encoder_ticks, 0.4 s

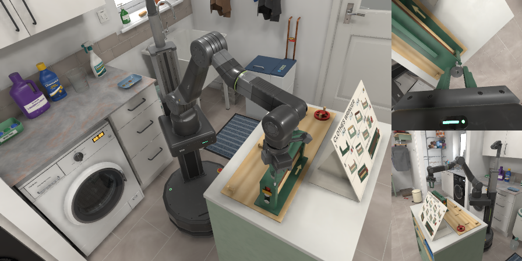R joints -20 45 52 0 82 -62, 667 156 229, 0 0 -100, 99 -14 0, 29. Torso joints 494. Base. Camera 1128 -175 937, -74 15 -66, 33 93 -15
1817,2565,2644,2049,2981,1344,29,494,0,0,2048

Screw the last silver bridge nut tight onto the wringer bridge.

1816,2579,2673,2049,2937,1344,0,494,0,0,2048
